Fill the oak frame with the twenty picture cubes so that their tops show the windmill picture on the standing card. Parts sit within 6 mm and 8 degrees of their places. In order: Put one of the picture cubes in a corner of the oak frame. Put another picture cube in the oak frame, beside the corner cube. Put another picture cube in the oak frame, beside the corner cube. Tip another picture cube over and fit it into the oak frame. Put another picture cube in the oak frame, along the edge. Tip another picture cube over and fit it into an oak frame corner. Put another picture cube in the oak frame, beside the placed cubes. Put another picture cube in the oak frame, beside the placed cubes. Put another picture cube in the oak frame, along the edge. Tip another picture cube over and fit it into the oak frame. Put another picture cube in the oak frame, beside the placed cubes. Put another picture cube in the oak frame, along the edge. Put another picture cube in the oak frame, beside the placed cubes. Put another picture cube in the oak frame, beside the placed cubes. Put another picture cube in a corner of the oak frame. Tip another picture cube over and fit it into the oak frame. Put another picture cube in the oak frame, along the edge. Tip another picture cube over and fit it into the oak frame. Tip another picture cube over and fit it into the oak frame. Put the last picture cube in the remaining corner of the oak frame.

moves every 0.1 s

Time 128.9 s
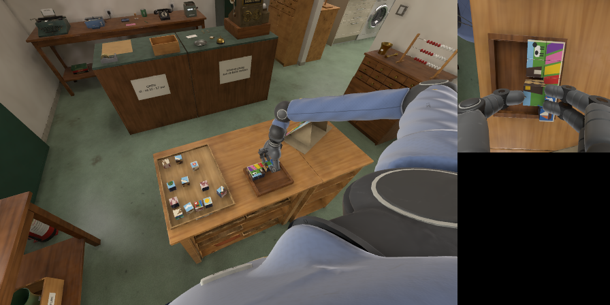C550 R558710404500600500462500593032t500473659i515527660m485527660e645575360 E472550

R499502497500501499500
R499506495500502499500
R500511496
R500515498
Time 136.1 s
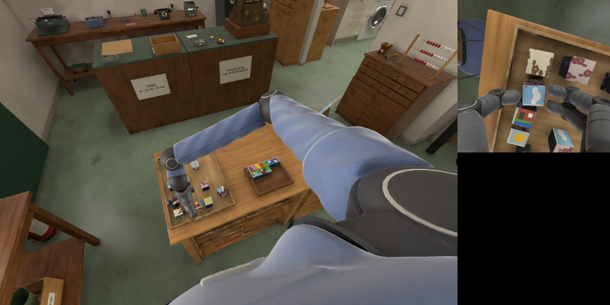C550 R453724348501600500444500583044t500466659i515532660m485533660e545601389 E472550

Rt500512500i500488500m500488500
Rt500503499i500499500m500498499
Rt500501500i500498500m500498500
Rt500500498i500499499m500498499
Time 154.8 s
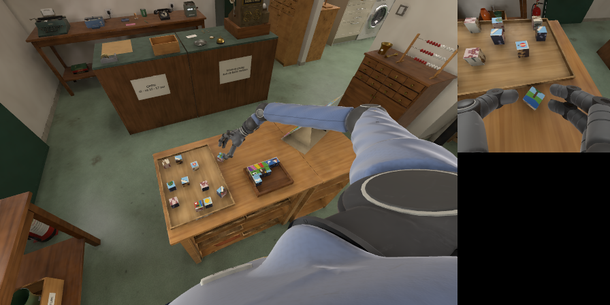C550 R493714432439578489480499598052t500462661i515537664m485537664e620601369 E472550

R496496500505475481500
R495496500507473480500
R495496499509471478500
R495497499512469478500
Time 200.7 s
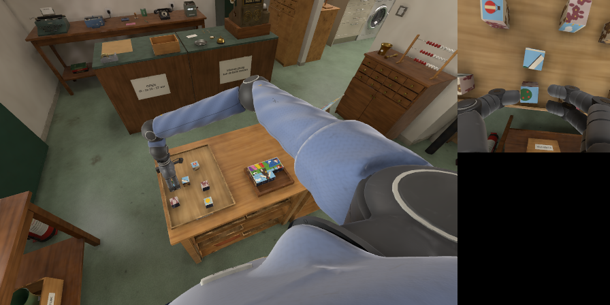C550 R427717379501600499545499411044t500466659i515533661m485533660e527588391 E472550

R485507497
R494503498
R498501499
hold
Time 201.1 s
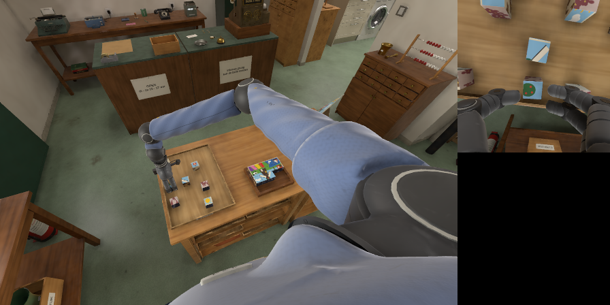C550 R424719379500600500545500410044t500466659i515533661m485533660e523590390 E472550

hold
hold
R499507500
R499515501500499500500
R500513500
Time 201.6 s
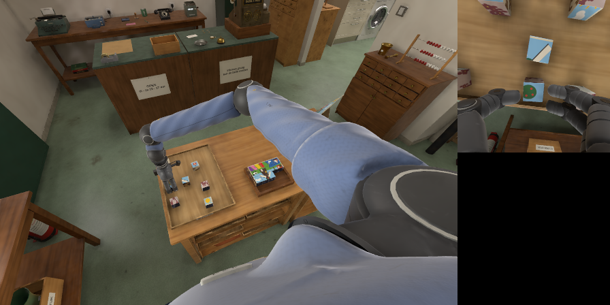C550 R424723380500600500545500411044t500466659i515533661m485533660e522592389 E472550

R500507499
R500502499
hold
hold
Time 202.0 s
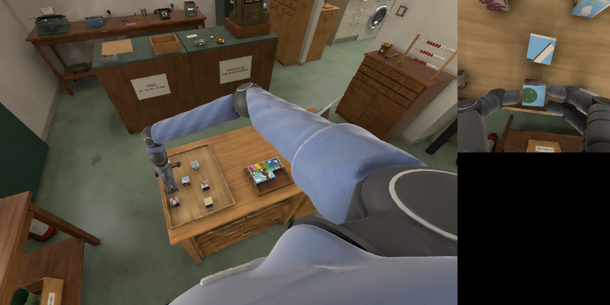C550 R424725380500600500545500411044t500466659i515533661m485533660e522593389 E472550

hold
Rt500510499i500491499m500492500
Rt500502499i500499499m500499500
Rt500503499i500497499m500498500
Rt500498500m500495500
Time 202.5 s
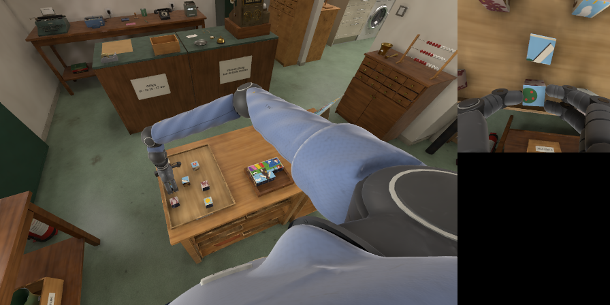C550 R424725380500600500545500411036t500470658i515529660m485529660e522593389 E472550

Rt500499500i500500501m500495500
Rm500495500
Rm500499500
Rt500503499i500498499m500499499
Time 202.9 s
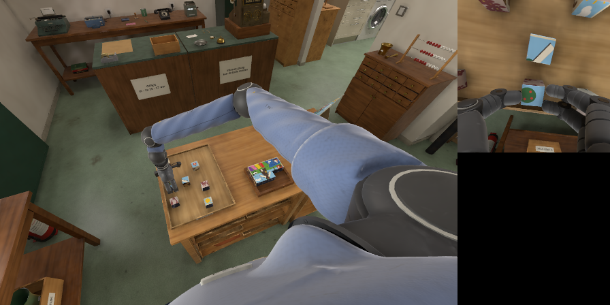C550 R424725380500600500545500411036t500469658i515529661m485525660e522593389 E472550

Rt500504499i500497499m500498499
hold
Ri500498499m500497499
Rt500503499
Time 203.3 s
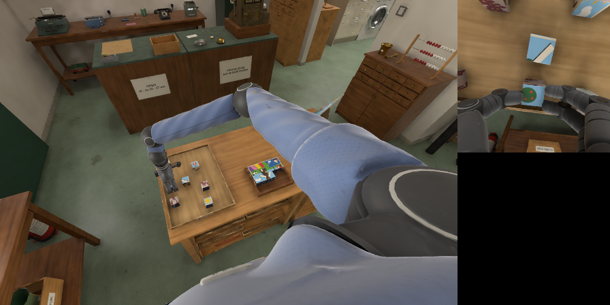C550 R424725380500600500545500411034t500470658i515527660m485525660e522593389 E472550

R499496498
R499491498
R501482499t500504499i500498500m500496499
R503471500
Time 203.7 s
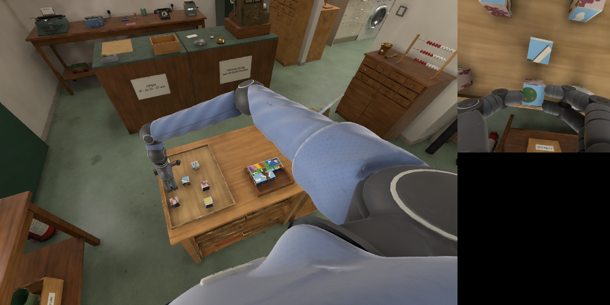C550 R425719380500600500545500411033t500471658i515527659m485525660e523591389 E472550

R510467500t500505498i500497499
R521472501t500506498i500496499m500494498
R534481503500501500500e535485510
R548490504t500507498i500495499m500493498
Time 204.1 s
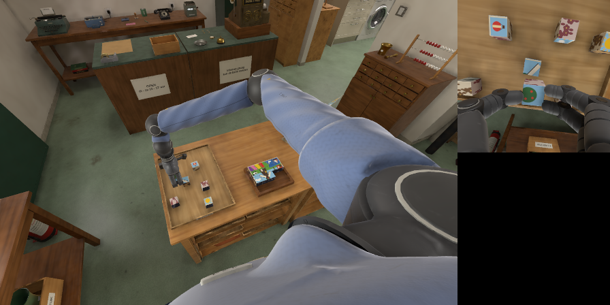C550 R436709381499600501545501411032t500471659i515527660m485525660e534584394 E472550

R557496505499501500500
R561499506
R562499506499501499500
R563499506500501499500
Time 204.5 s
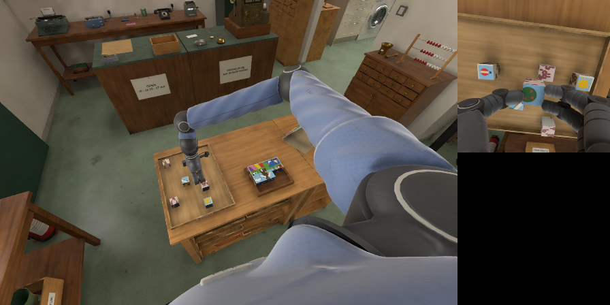C550 R463709384499600500543501410032t500471659i515526660m485525661e560582395 E472550

R563498506500501499500e560490496
R563499506
R562499506499501500500
R564499506
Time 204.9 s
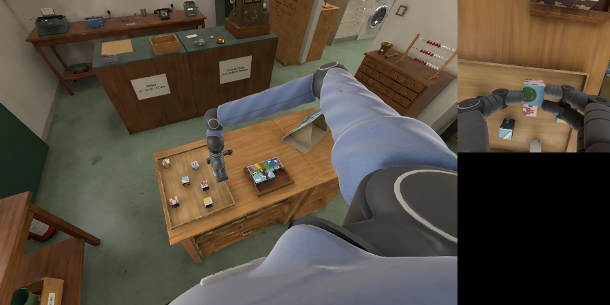C550 R492709388499600500542500409032t500471659i515526660m485525661e587578392 E472550

R564498506500501500500e559489483
R563499506500502499500e556489481
R563499506e556489478
R563499506e555489475
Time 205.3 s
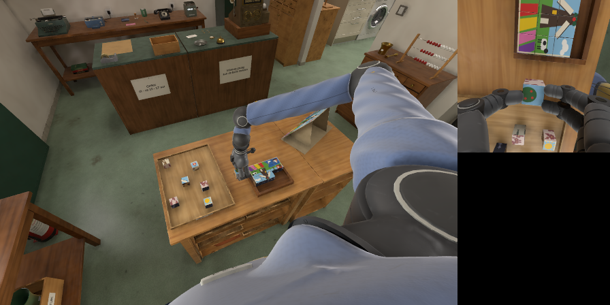C550 R520709391500600500541500409032t500471659i515526660m485525661e612573383 E472550

R563498506500501500500e554488472
R563498505e552487470
R563498506500501500500e548487469
R563499506e545488468
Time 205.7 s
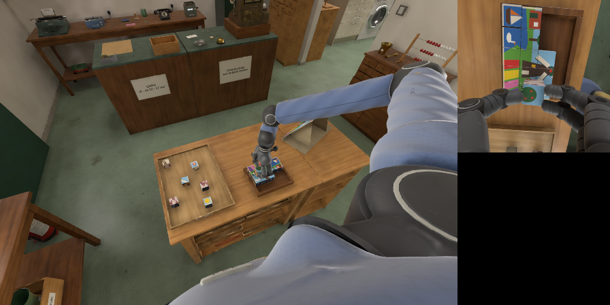C550 R548709394500600500539500408032t500471659i515526660m485525661e635567370 E472550

R559499506500501499500e540490469
R552498505500502499500e534490472
R540499504e524492479
R527500502e514495487
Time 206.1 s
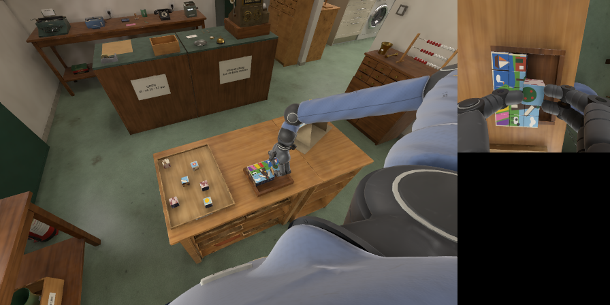C550 R569709397500600500538500407032t500471659i515526660m485525661e650562358 E472550

R515501501
R506501500
R501500499
R500499499501500500500
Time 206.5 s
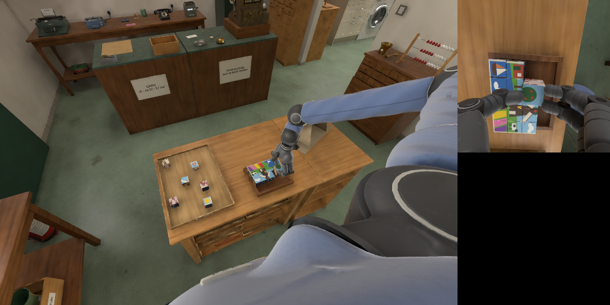C550 R572710397500600500538500407032t500471660i515526660m485525661e652562357 E472550

hold
hold
hold
R499502499500498500500
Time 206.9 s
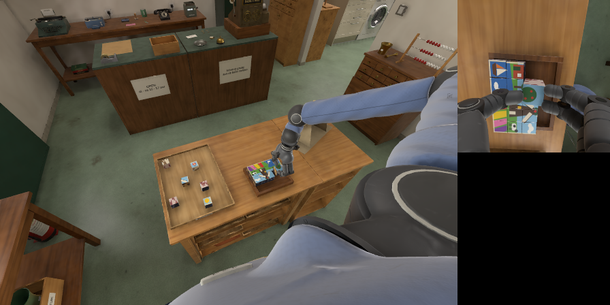C550 R572710397500600500538500408032t500471660i515526660m485525661e652562356 E472550

R499507499501497499500
R499513499501498499500
R499516498
R499515498
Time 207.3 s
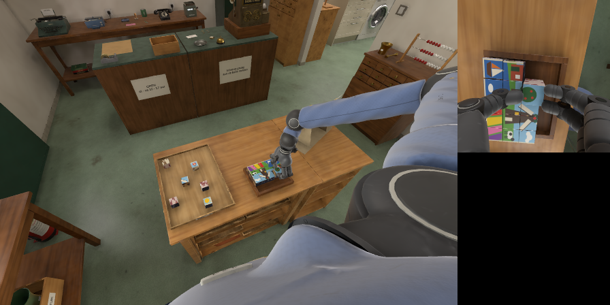C550 R572717397501600501541500409032t500471660i515526660m485525661e650564358 E472550

R500512499t500507496i500495498m500494498
R499509499
R498505499
R497501500
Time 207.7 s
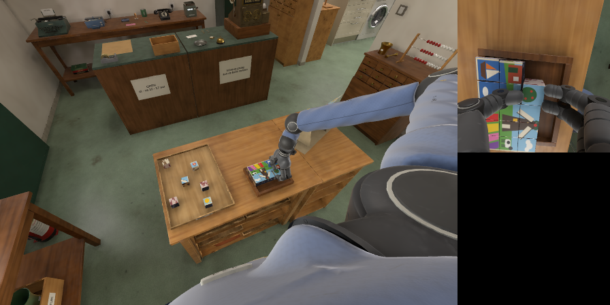C550 R571721397501600501541500409032t500471659i515526660m485525661e648566359 E472550

R497500500
hold
hold
R499499499t500505498i500496498m500495498
Rt500502499i500499499m500498499
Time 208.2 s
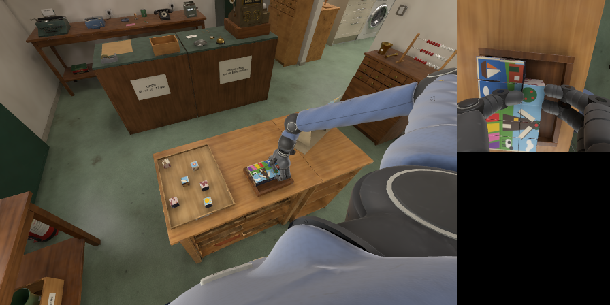C550 R571721398501600501540501409032t500471659i515526660m485525661e648567360 E472550

Rt500499500i500501500m500501500
Rt500497500i500502500m500502500
Rt500496500i500504500m500504500
Rt500494501i500505500m500505500
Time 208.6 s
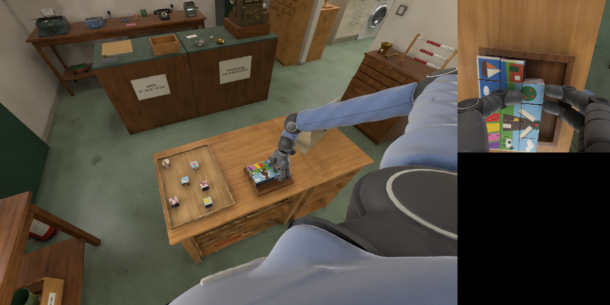C550 R571721398501600501540501409036t500470658i515528660m485527661e647567360 E472550

Rt500494501i500505500m500506499
Rt500495501i500503500
Rt500496501
hold
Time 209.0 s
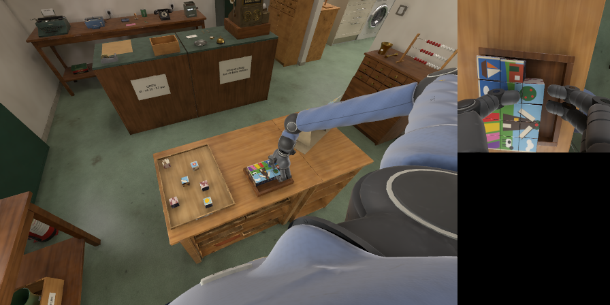C550 R571721398501600501541501409046t500464659i515533660m485533660e648567360 E472550

hold
hold
R499497499
R499493499
R499488499t500501500
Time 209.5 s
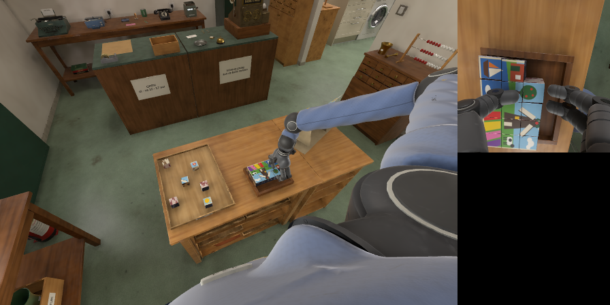C550 R571719398501600501540501409047t500463659i515533660m485533660e648566360 E472550

R497481499t500502500
R492477499t500503499
R480482501
R467490503499500500500e481502518
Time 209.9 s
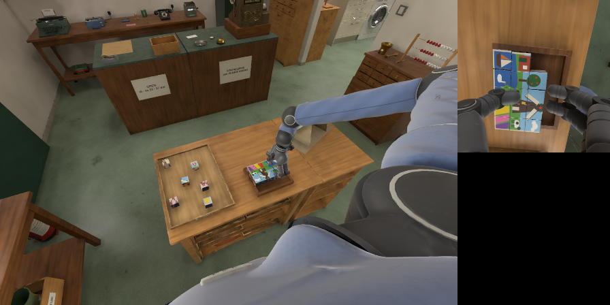C550 R564712399500600501540501409044t500466658i515533660m485533660e648565360 E472550

R452495506e468506528
R442498508e459511532
R437499508e454512533
R436499507
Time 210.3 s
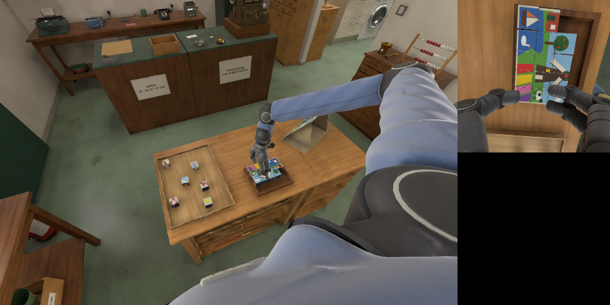C550 R539712402500600500540500409044t500466658i515533660m485533660e631568373 E472550

R434498507500499500500
R436498507
R437498507e447510524
R435498508e443508523
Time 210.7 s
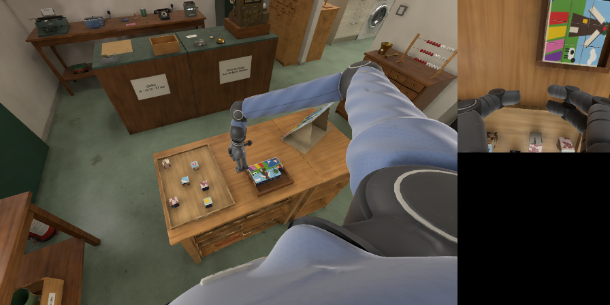C550 R510712406500600500541500409044t500466658i515533660m485533660e607574386 E472550

R435498508
R435498507501499500500
R435498507
R436499508
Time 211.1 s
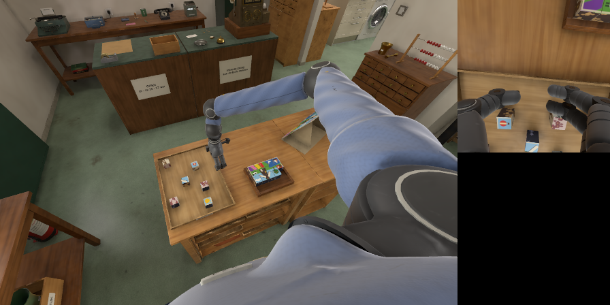C550 R482712410501600500542500409044t500466658i515533660m485533660e581578393 E472550

R436502508500499501500e439508508
R439506507
R449511506
R461514504
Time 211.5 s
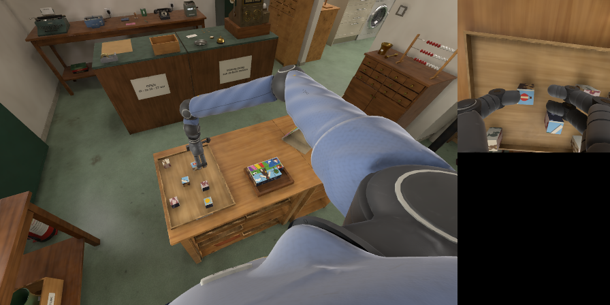C550 R457716413500600499543499410044t500466658i515533660m485533660e556582395 E472550

R475511502
R488506500
R496502499
hold
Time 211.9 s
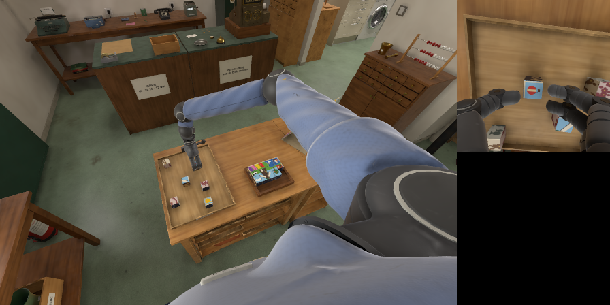C550 R452719414500600500543500410044t500466658i515533660m485533660e548585395 E472550

hold
R497508500501500500500
R496517501
R497515500
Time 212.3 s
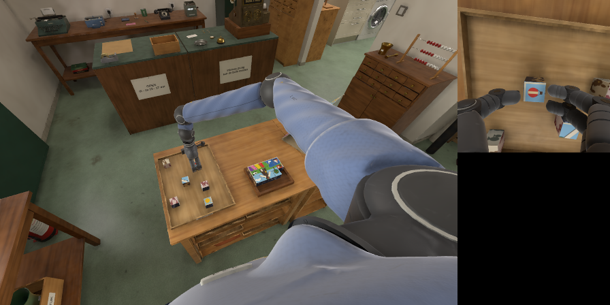C550 R451724414500600500543500410044t500466658i515533660m485533660e546587394 E472550

R499506500
R500502498
hold
hold
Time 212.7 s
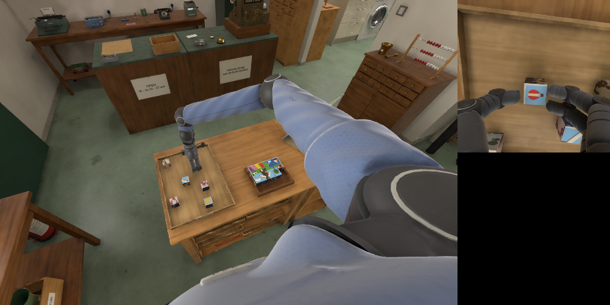C550 R451725414500600500543500410044t500466658i515533660m485533660e545588393 E472550

R500498499
Rt500505500i500496500m500496500
Rt500512500i500488500m500488500
Rt500508500i500492500m500492500
Rt500501499i500500499m500500499
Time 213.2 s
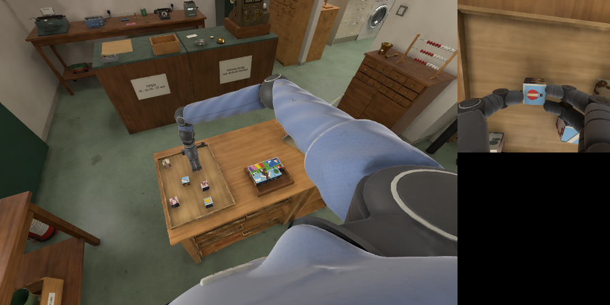C550 R451725414500600500543500410034t500471659i515528661m485528661e546588393 E472550

Rt500501498i500500498m500500498
hold
R500498499t500503499i500497499m500497499
R500494499
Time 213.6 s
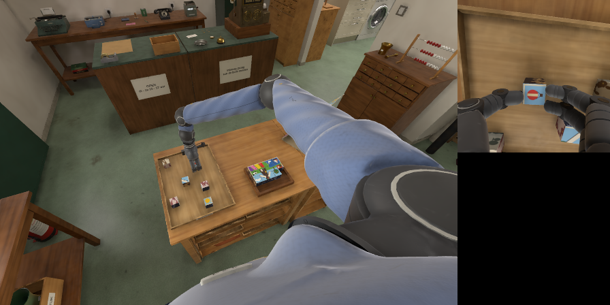C550 R451725414500600500543500410035t500471658i515529660m485529660e546588393 E472550

R500487498500501500500
R503477497500503500500
R507469496500507500500t500503499
R515469493500515500500i500498499m500498499e521486504
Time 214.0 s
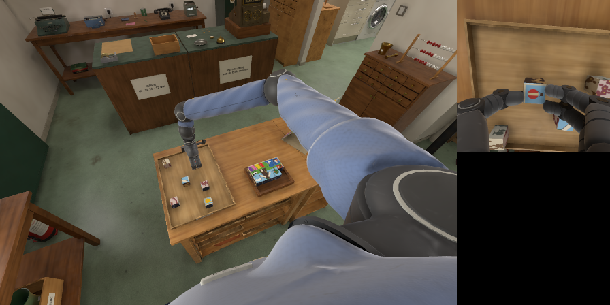C550 R453716413500600501538501407033t500472658i515527660m485527660e550584395 E472550

R523473490500522500500t500504499i500497499m500497499
R533482486500530500500i500496499
R540491484499538500500t500505498m500496499
R543498482499541500500t500506498i500495499m500495499
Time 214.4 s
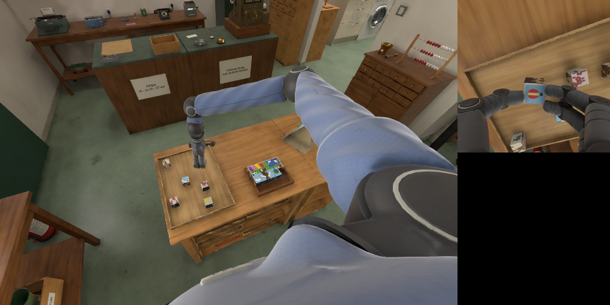C550 R467708408499600501493501400032t500473658i515527660m485527660e567583394 E472550

R544499481499542500500
R545500481499542499500e544505490
R544499482499542500500t500506497
R544499482499543500500
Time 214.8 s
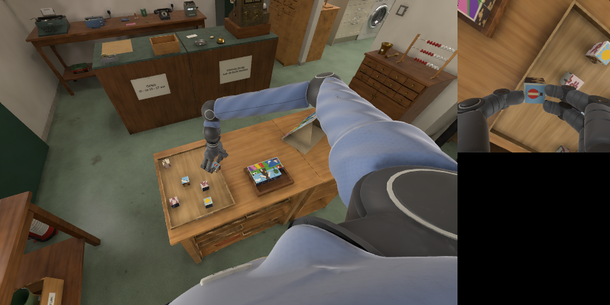C550 R487709401500600501433501426032t500473659i515527660m485527660e588586390 E472550

R544499482499543500500
R545499481499543500500
R545499481499542500500e543497483
R545499482499543500500
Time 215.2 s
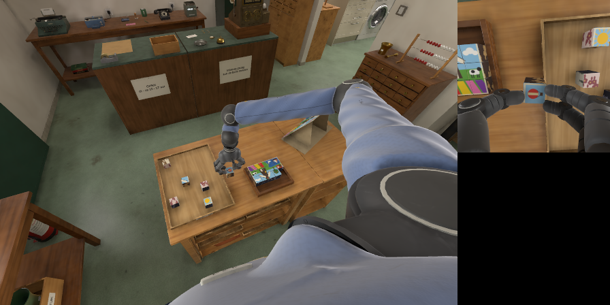C550 R507709393500600501401500483032t500473659i515527660m485527660e608586382 E472550

R544499482499542500500
R545499481500542500500
R544499481500542500500
R545499481499543500500
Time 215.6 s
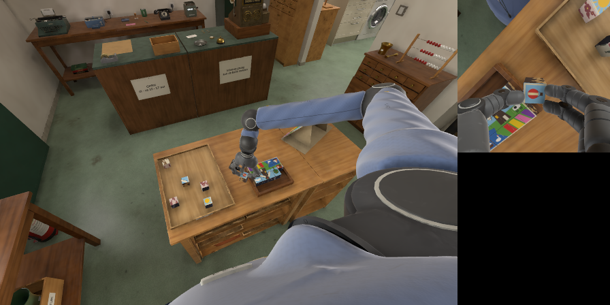C550 R526709385500600501412500547032t500473659i515527660m485527660e627584372 E472550

R544498483499542500500e539487476
R538499485500536500500e532486479
R531499486500530500500
R522500490500522500500
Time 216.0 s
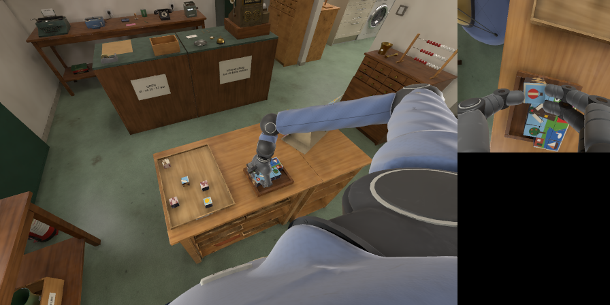C550 R543709379500600501451500587032t500473659i515527660m485527660e641579363 E472550

R513501494499512500500
R506502496499506500500
hold
R500499499
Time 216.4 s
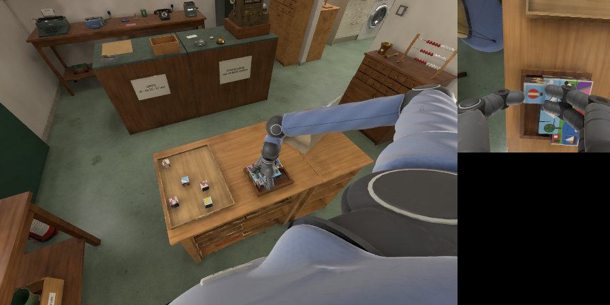C550 R547710378500600500462500593032t500473659i515527660m485527660e644578360 E472550

hold
hold
hold
R503503498502500500500
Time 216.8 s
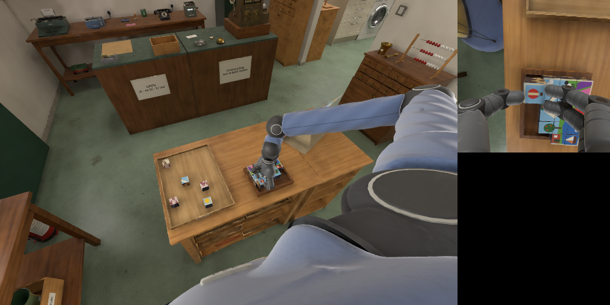C550 R547710378500600500462500593032t500473659i515527660m485527660e644578360 E472550

R505507497
R504511497501501500500
R501513498
R499510499
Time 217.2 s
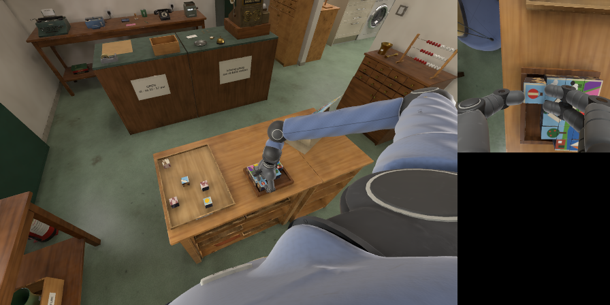C550 R549715377500600501463499593032t500473659i515527660m485527660e644580360 E472550

R497506501501500501500
R498504500
R499503499
R499505498
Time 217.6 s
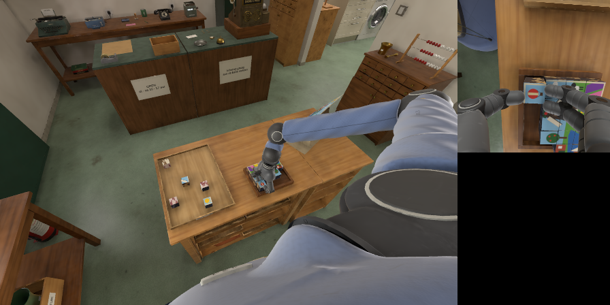C550 R548719378499600502463498593032t500473659i515527660m485527660e644581359 E472550

R499507498
R499506499
R498502499
R498500499
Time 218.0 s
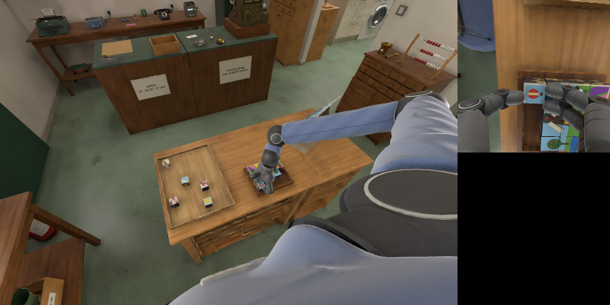C550 R548721378499600502463498593032t500473659i515527660m485527660e643583360 E472550

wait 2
Rt500505498i500496499m500496499
Rt500502499i500499499m500499499
Rt500499500i500501500m500501500
Rt500498500i500502500m500502500
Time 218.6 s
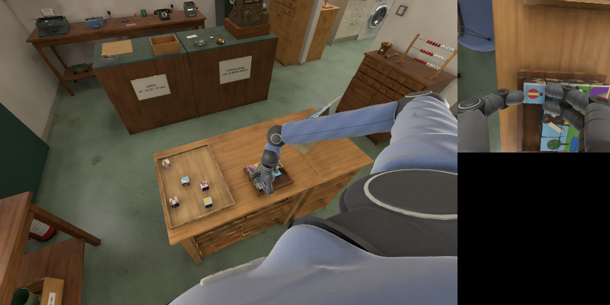C550 R548721378499600502463498593032t500472659i515527660m485527660e643583360 E472550

Rt500496500i500504500m500504500
Rt500495500i500506500m500506500
hold
Ri500505501m500505501
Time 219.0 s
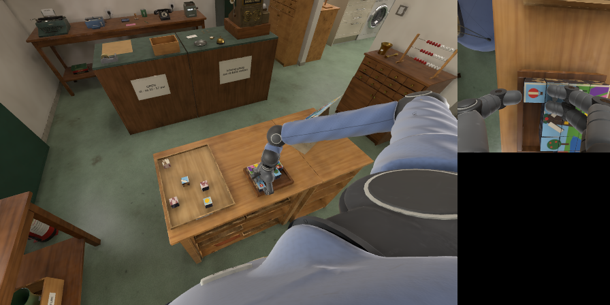C550 R548721378499600502463498593042t500468659i515532660m485532659e643583360 E472550

hold
Rt500499500i500503501m500503501
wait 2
R500498499
R500494499
R499489498i500500501m500500501
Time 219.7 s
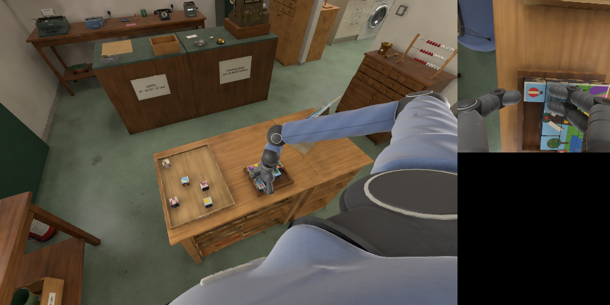C550 R548720378499600502463498593046t500467659i515535660m485535660e644583359 E472550

R496481497i500498500m500498500
R490477497t500499500
R479482495499499499500e487500512
R466490493e477509518
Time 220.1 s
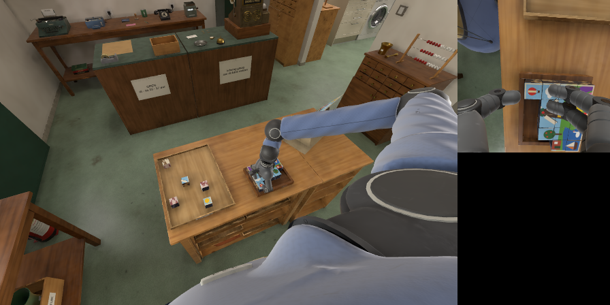C550 R543713377499600502462498593045t500466659i515533661m485533660e641581362 E472550

R453496492e465517523
R444499489
R438499487500499499500
R438498486
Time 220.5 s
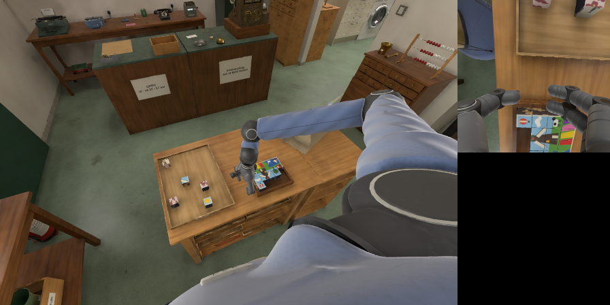C550 R520712372499600501462499592045t500466659i515533661m485533660e622591373 E472550

R437498487e444521523
R436498487500499500500e439518522
R437499487e439517518
R437499487500499500500e438516514
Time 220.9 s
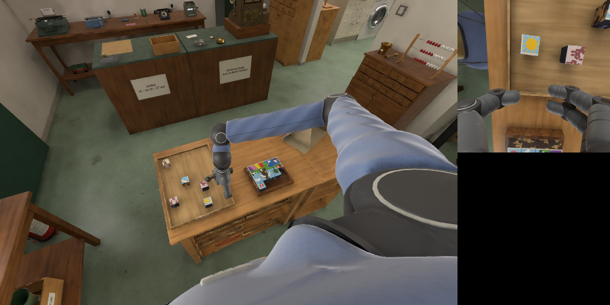C550 R492712367500600501461499592045t500466659i515533661m485533660e595599383 E472550

R436498487e437513512
R438499487500499500500
R439499487e438505508
R439499487e432485513
